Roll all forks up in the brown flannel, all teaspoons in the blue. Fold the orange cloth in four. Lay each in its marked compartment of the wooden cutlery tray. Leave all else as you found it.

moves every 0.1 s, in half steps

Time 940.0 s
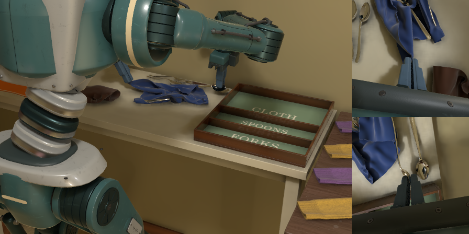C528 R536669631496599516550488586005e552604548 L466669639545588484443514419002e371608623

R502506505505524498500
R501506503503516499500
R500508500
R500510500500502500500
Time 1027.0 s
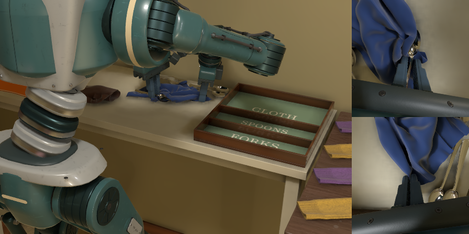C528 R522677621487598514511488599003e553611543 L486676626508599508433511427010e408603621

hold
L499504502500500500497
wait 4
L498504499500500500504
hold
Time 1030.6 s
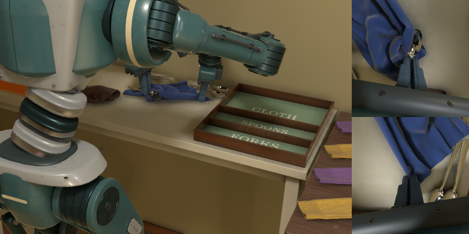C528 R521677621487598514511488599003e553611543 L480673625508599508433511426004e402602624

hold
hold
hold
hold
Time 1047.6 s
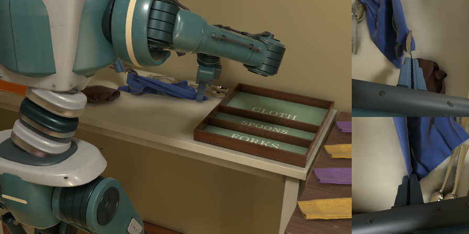C528 R520676621485598514511487599003e552611543 L460657631535593491443513419002e367598624

L485492505
L484490507
L484490507
hold
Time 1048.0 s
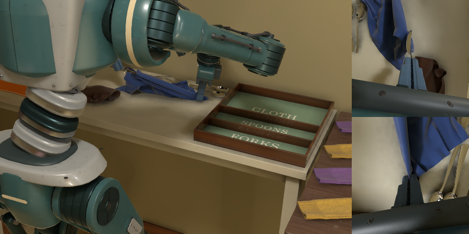C528 R520676621485598514511487599003e552611543 L459656631535593491443513419002e365597624

hold
hold
L490498503
hold
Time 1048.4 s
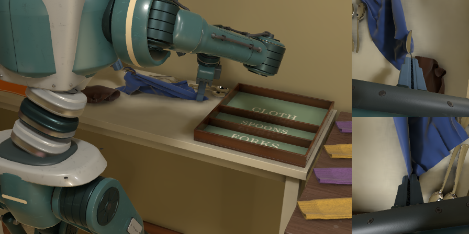C528 R520676621485598514511487599003e552611543 L458656631535593491443513419002e365597624

hold
L490498504
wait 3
R514504497 L495500502502500505500
R515500495 L500504500501498507500
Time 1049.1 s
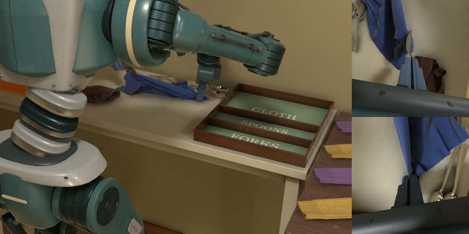C528 R520676621485598514511487599003e552611543 L459656631534594491442513419002e366597624

R513498495 L510508497502496512500
R509494495 L518510494503494514500
R506492496 L526512494503492514500
R502492496 L530516491502492516500
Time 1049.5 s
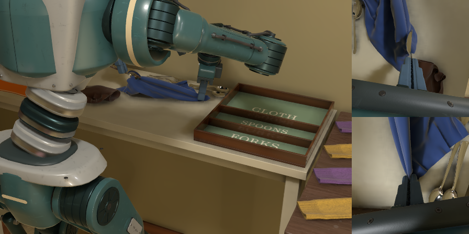C528 R521675620487598514511488599003e553610543 L463658630527596493445509417001e374597626

R499494493 L535518488504490517500
R496496490500504500500 L535516488503490514500
R493498480497510501500 L530514491502490512500
R491498470495516502500 L525512493501488509500e546496499
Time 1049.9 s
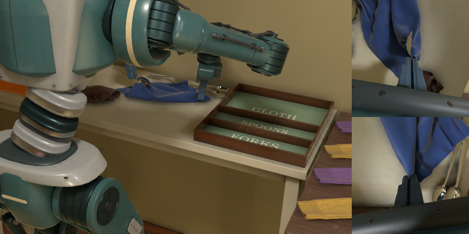C528 R521674619488598514513488598003e554610541 L469662628517598496450505414001e387598627

R490498461492524503500 L523510492500486506500
R490498455490530504500 L520508493500486506500
R491500449490534504500 L518508494500482506500
R487500447490536504500 L519508495500478504500
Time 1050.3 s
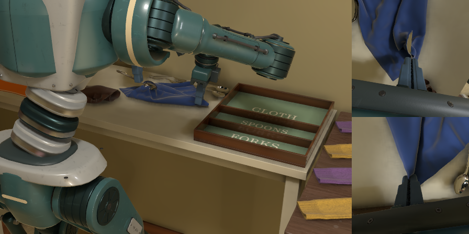C528 R518674608487599510536495593003e557610535 L474664626511599498461502408001e394598626

R487498447490534503500 L519508495500476504500
R488500450490534503500 L518508494500474506500
R488500456493532501500 L517508496500474506500
R487500458495530502500 L517508496500472504500
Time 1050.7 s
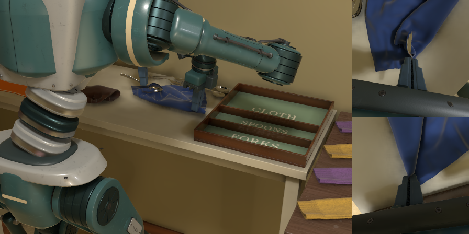C528 R516674597488599506558502581003e559610528 L479666625507600499480501402001e400599625

R487500458496530500500 L517506496500472504500
R487502458496530500500 L515506495500472504500
R487502458496530500500 L513506495500472504500
R485502457496532500500 L512506496498474504500
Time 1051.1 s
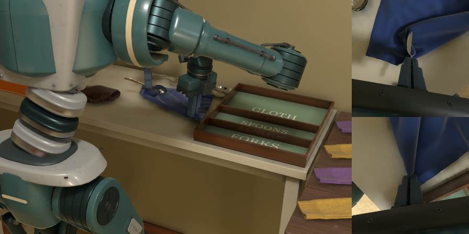C528 R513674588489599506575505566003e561611522 L482668624504600500502500400001e405601623

R486502460496530500500 L512504498498476504500
R487502462496528500500 L510504497500478504500
R489502468496524500500e503496486 L509504499501482503500
R490502472496520500500e505494489 L507504499501486503500e512496496
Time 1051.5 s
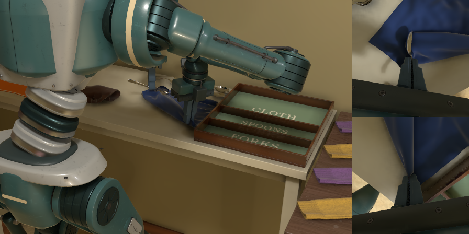C528 R510674579490599505588506548003e561610517 L484669624501600500518500402001e409602621

R493502480498516499500 L504502500501490503500
R495502487498510499500 L503500499500494500500
R499500493 L500500500500496500500
R499500497 L499500502
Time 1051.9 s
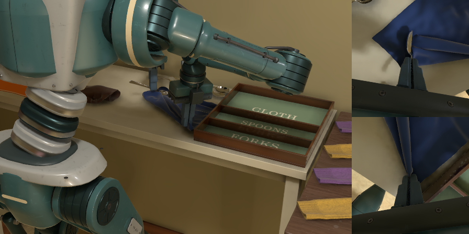C528 R509675576491599505591507541003e562610516 L485669623500600500524500403001e410601621

hold
hold
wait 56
L498498504
L498496506
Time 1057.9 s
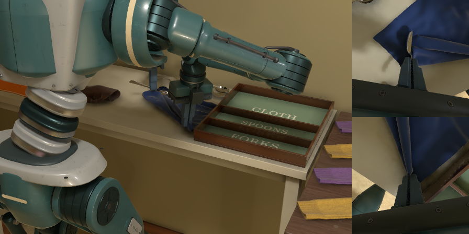C528 R509675576491599505591507541003e562610516 L485669624500600500524500403001e410601621

L499496508
L499496508
hold
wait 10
L498498506
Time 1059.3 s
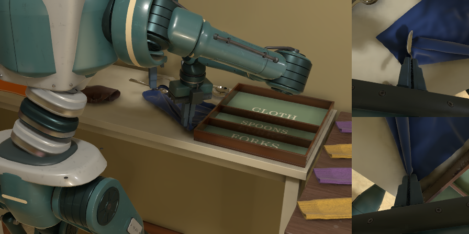C528 R509675577491599505591507541003e562610516 L485668625500600500524500403001e410601621

L497496507
L496496509
L496496509
hold
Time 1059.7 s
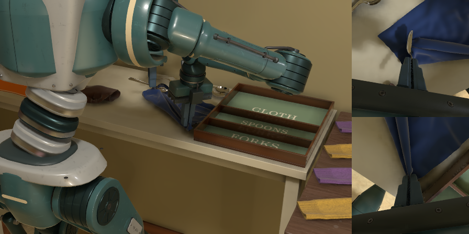C528 R509675577490599505591507541003e562610516 L484667626500600499524499403001e410600622

hold
L498500506
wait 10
L497500507
L497498512
L497496514
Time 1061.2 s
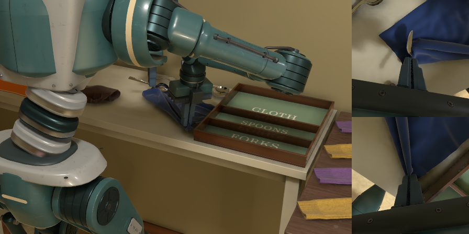C528 R509675577490599505591507541003e562610516 L484667626500600499523499403001e410600622

L495496511
L495498511
hold
L497500507
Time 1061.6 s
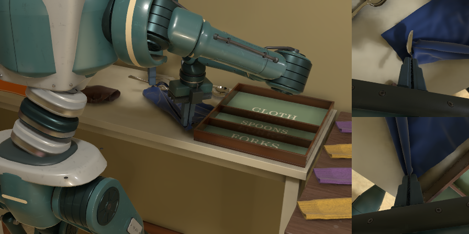C528 R509675577490599506591507541003e562610516 L484666627501600499523499403002e409600622

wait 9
L496498509
L495496513
L494496515
L494496515
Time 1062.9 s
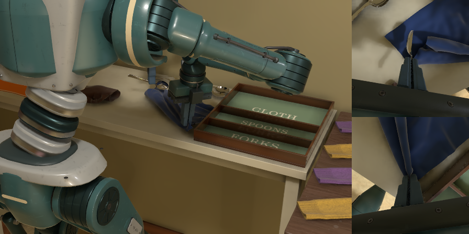C528 R509675576491599505591507541003e562610516 L483666629500600500524500403001e409599622

hold
hold
hold
hold
L497500503499504497500
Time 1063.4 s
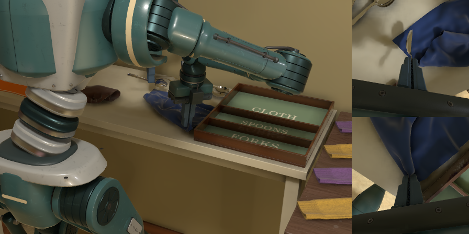C528 R509675576491599504591507541003e562610516 L483665629500600500524500403001e409599622

L493500508499506497500
L487500516498510495500
L482500523496516490500
L475502529495522487500
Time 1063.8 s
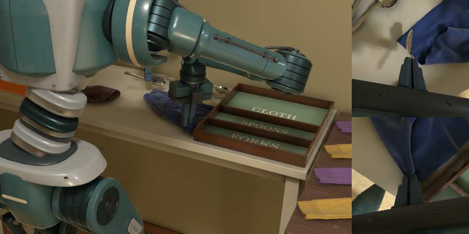C528 R509675576491599505591507541003e562610516 L480665633505600498516498401001e404600624

L471502534495524487500
L468502537493526486500
L466502540493528484500
L464502541494530482500
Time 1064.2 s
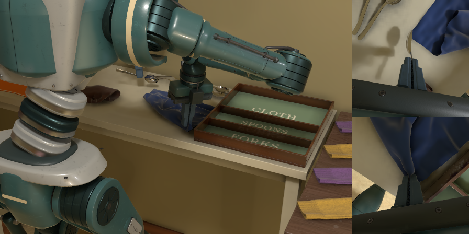C528 R509675576491599505591507541003e562610516 L473666641515599492495492400001e393601625

L463502543492530482500
L465502544492530482500
L466502540493530484500e476500501
L467502538495528485500
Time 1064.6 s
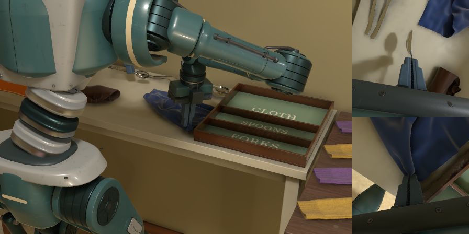C528 R509675576491599505591507541003e562610516 L465666650524595482471489405001e386603625

L470502535495526485500
L473504528496522488500
L479504524497516490500
L486504518498512495500
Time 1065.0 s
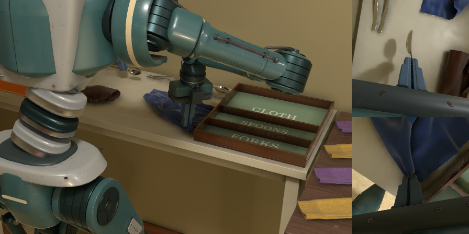C528 R509675576491599505591507541003e562610516 L459667657530592475455490411001e384604625

L492504510497508497500
L494508504
L497512503
L499516502
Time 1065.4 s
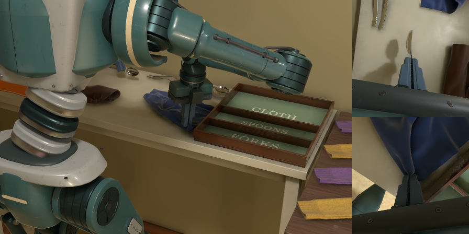C528 R509675576491599505591507541003e562610516 L458669658530591472452490413001e385605625

L500520500
L500520500
L498520499
L498516499
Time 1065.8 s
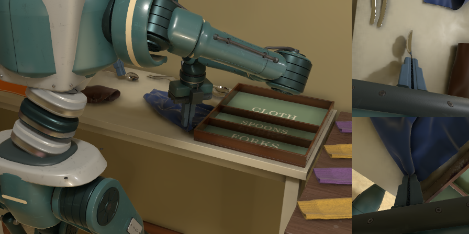C528 R509675576491599505591507541003e562610516 L458673658530591472452490413001e386607624

L500510500
hold
hold
hold
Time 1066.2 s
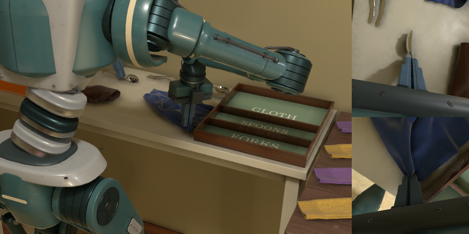C528 R509675576491599505591507541003e562610516 L458674658530591473452490413001e387608624

L499500502500500500510
L501502503500500500506
L503502503
L502502505500500500503
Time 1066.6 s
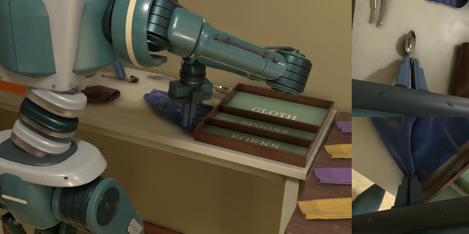C528 R509675576491599505591507541003e562610516 L458675659530591472452490413006e387608624

L504502506
L503502508500500500505
L505502509
L503500508500500500503
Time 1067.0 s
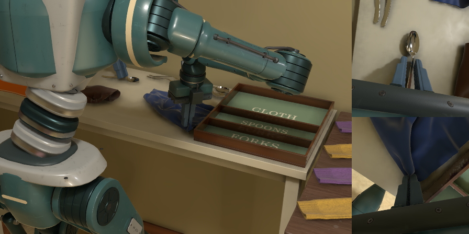C528 R509675576491599505591507541003e562610516 L459675660530591472452490413018e390608623

L502496505
L499488502500500500503
L496474500
L492466499502500501503
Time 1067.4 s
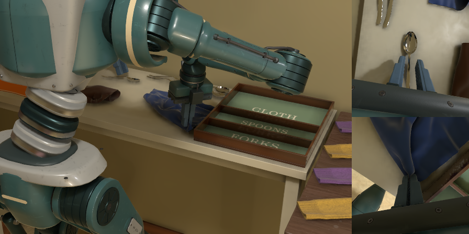C528 R509675576491599505591507541003e562610516 L458671661530591473452490413024e390607624

L492468499
L494474500
L498484499
hold
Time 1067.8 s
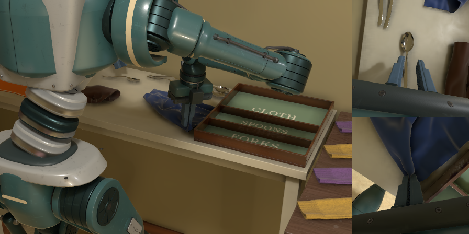C528 R509675576491599505591507541003e562610516 L457666661530592473452490413024e386604625

hold
L500502500
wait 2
L505500493500498500500
L512500487501496503503e499494502
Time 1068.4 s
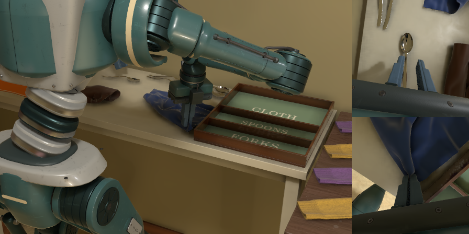C528 R509675576491599505591507541003e562610516 L458667660530592473453490412025e386605625

L522500477502492505500e501492503
L534498469502488505500
L543498459503486508500
L550498451504484510500
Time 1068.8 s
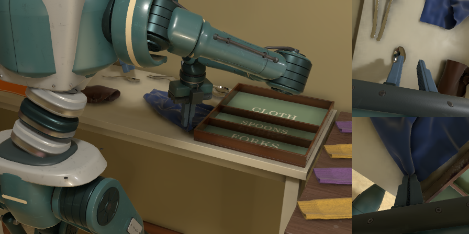C528 R509675576491599505591507541003e562610516 L466666652527594478462490408027e387604625

L555498445504482510500
L558498442504480510503
L562498439505478513500
L564498438505478513500e556486495
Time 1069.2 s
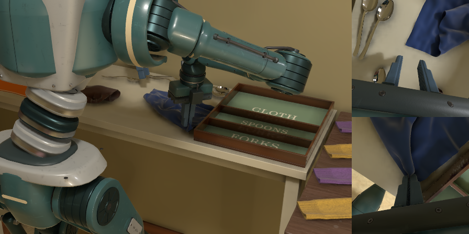C528 R509675576491599505591507541003e562610516 L479666639521597486477491403030e395603624

L562498439505478513500
L561496441505478513500
L557498446504480510500
L551498450504482510503
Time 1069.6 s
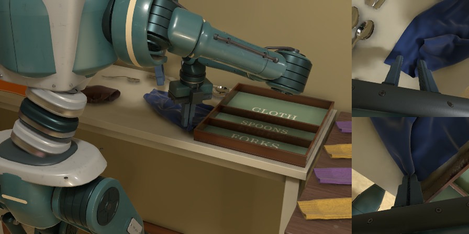C528 R509675576491599505591507541003e562610516 L492666626514599492494493400030e409601622

L544498455505486509500
L537498463503488508500
L525500476502492505500
L517500485501494503500
